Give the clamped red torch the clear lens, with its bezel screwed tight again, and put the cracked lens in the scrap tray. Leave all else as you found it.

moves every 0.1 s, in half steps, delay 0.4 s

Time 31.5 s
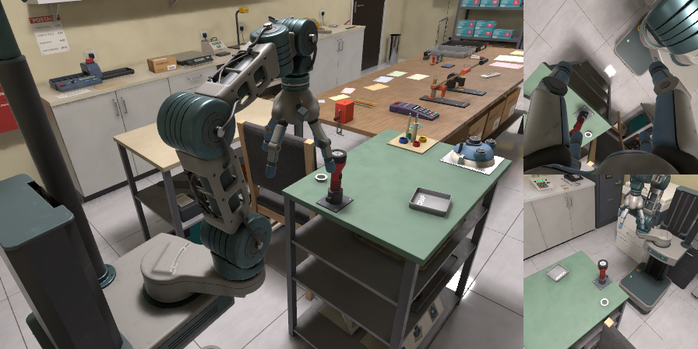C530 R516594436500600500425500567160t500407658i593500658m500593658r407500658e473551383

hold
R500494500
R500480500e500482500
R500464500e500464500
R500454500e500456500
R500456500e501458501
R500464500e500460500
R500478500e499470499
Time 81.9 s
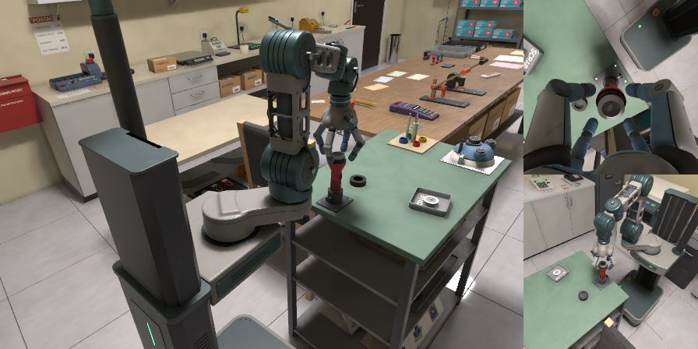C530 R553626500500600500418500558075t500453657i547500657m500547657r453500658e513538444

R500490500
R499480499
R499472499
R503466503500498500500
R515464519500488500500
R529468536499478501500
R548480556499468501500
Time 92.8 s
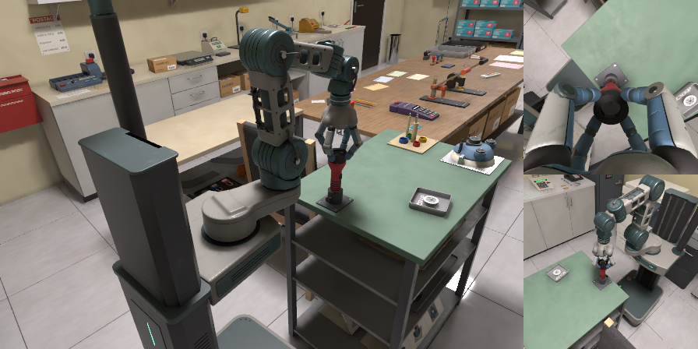C530 R553625500500600500565500424051t500465656i536500657m500535657r465500657e500538456

R501500501500606500500
R501500501499608499500
R501500501499600499500m501474488
R501500501501562499500m501474488
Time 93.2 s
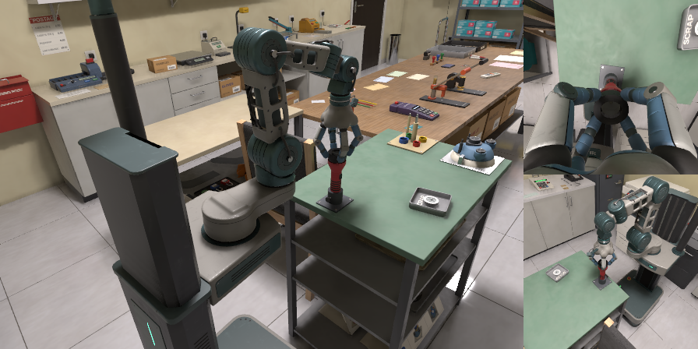C530 R553625500500600500491500400051t500465656i536500657m500535657r465500657e497538460

R501500501501522499500m501474488
Rm501474488
Rm501474488
Rt500511496i480500492m501480492r519500492
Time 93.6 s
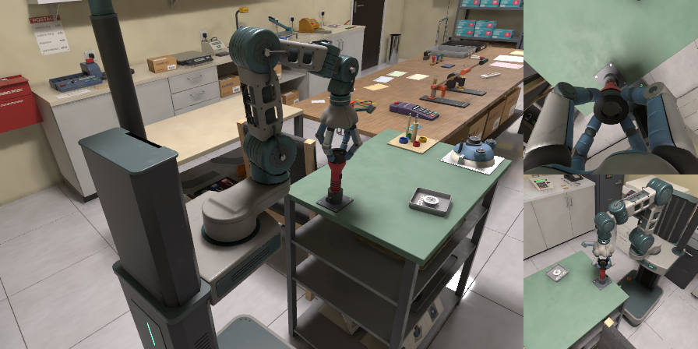C530 R553626500500600500426500433051t500465656i536500657m500536657r465500657e494538465

Rt500504499i493500498m500493498r507500498
R501498501t500499500i501500500m500501500r499500500
Rt500497500i503500500m500503500r497500500
Rt500495500i505500500m500504500r495500500
Rt500493500i506500500m500506500r492500500
Rt500495501m500505500r494500500
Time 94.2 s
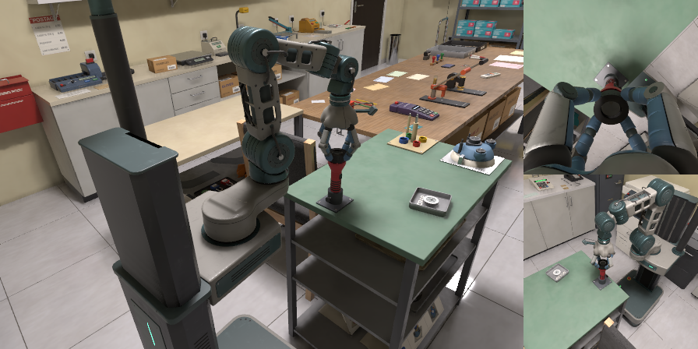C530 R553625500500600500423500436054t500464656i537500657m500537657r464500657e494538465

Rt500497501
hold
hold
R499500499499494501500t500499500e494500511
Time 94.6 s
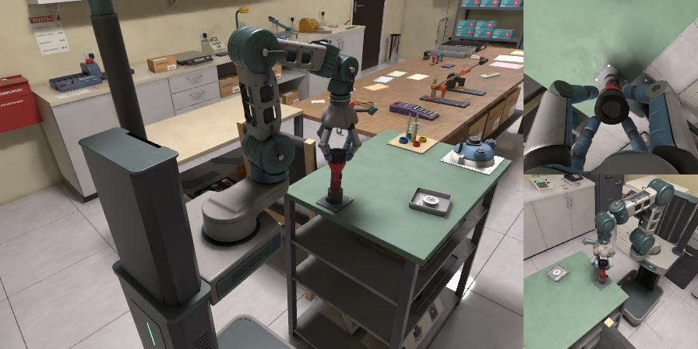C530 R553625500501600500423501436066t500458657i543500657m500543657r457500657e494538465

R499500499499456501500e496500507
R499498501500414500500
R501498499500396500500
R501500499500394500500
R499502501500392500500
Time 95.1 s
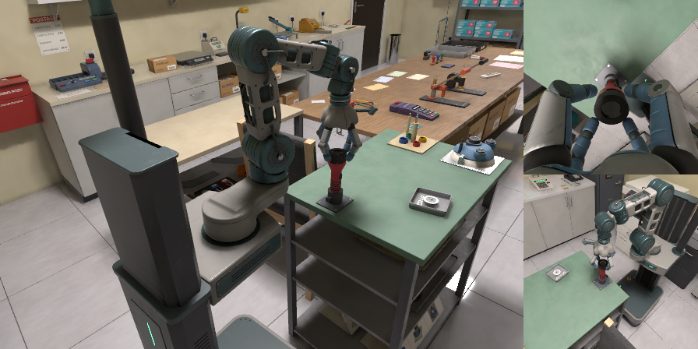C530 R553625500500600500427500431069t500456657i544500657m500544657r456500657e493538466

R500500500500392500500
R501500499501394501500
R500500500501394501500
R500500500500392500500
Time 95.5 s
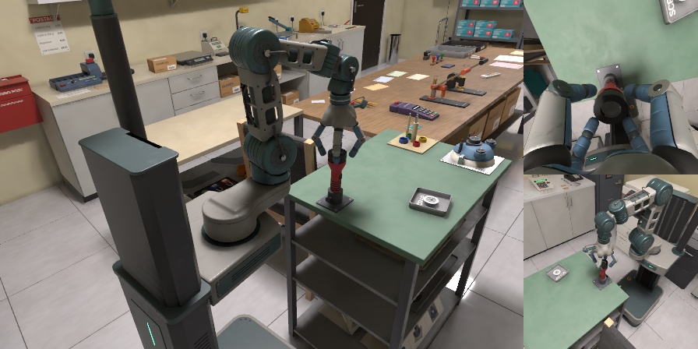C530 R553625500500600500495500400069t500456657i544500657m500544657r456500657e496538462

R500500500500392500500
R500500500500394500500e523498475
R500500500500394500500
R501500499500394500500
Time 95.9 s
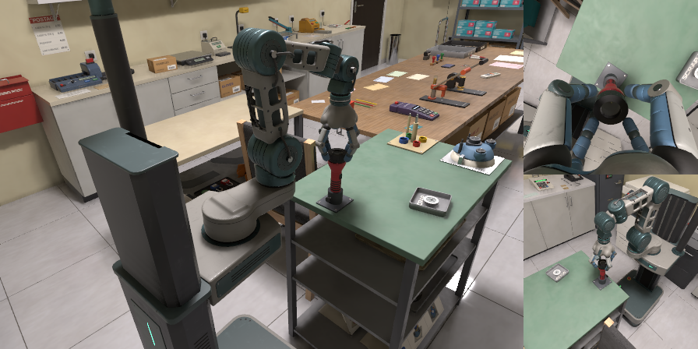C530 R553625500500600500568500427069t500456657i544500657m500544657r456500657e499538457

R500500500500392500500
R500500500499392501500
R500500500499394501500
R500500500500394500500
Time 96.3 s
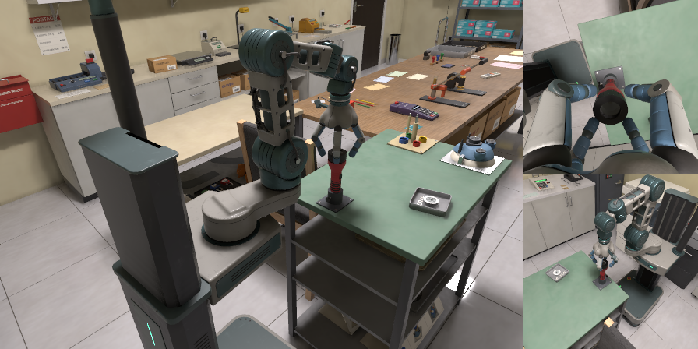C530 R553625500501600500600499498069t500456657i544500657m500544657r456500657e503538452

R500498500500394500500e522500479
R500498500500394500500
R500500500500392500500
R500500500500392500500
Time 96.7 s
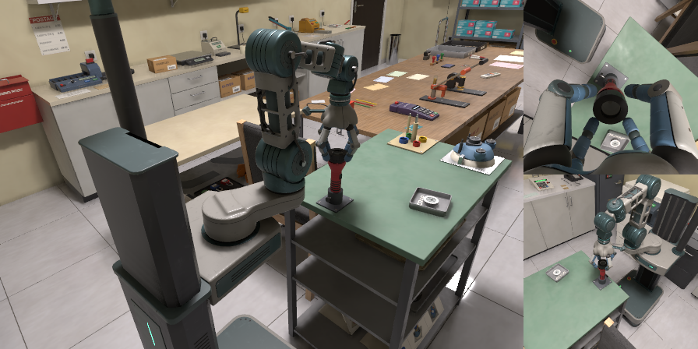C530 R553625500500600500571500571069t500456657i544500657m500544657r456500657e507538449

R500500500500394500500
R500500500499394501500
R500500500500392500500
R500500500500392500500
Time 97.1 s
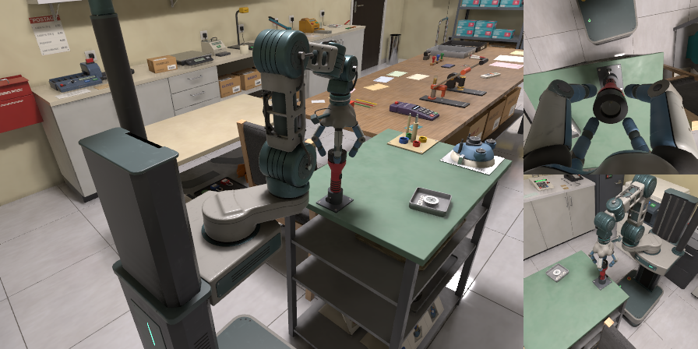C530 R553625500501600500498500600069t500456657i544500657m500544657r456500657e510538446

R500500500500394500500
R500500500500394500500
R500500500500394500500
R501500499500392500500
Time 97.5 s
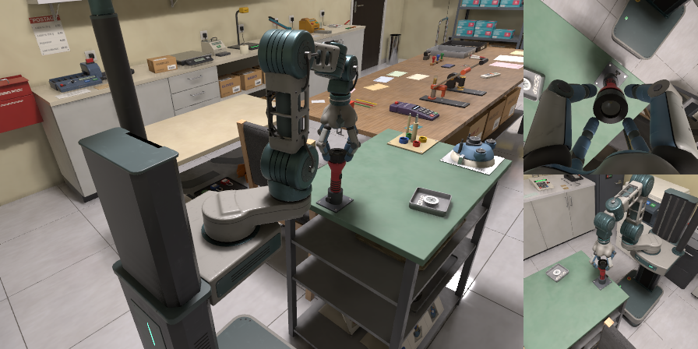C530 R553625500500600500426500568069t500456657i544500657m500544657r456500657e513538444

R500500500500392500500
R500500500500394500500
R500500500500400500500
R500500500500438500500
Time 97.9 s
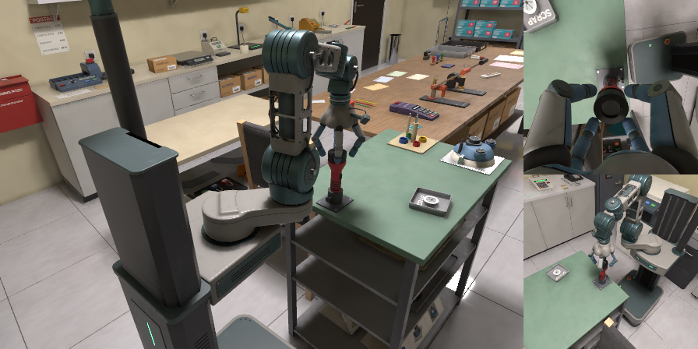C530 R553625500500600500400500495069t500456657i544500657m500544657r456500657e515538443

R500500500500478500500
hold
hold
Rt500506500i495500500m500495500r505500500
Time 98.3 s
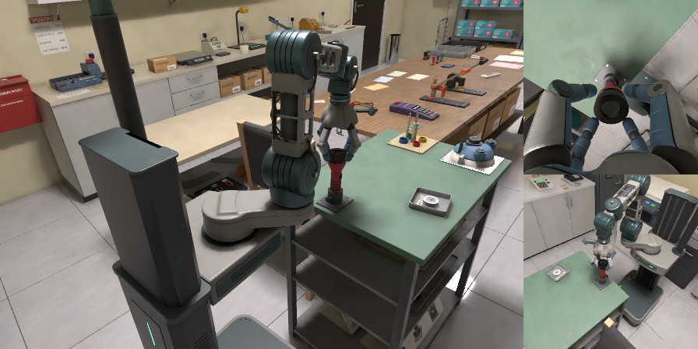C530 R553625500500600500430500428069t500456657i544500657m500544657r456500657e516538442

Rt500512500i489500500m500489500r511500500
Rt500512500r511500500
Rt500501500i498500500m500498500r502500500
Rt500506498i490500497m500490497r509500497
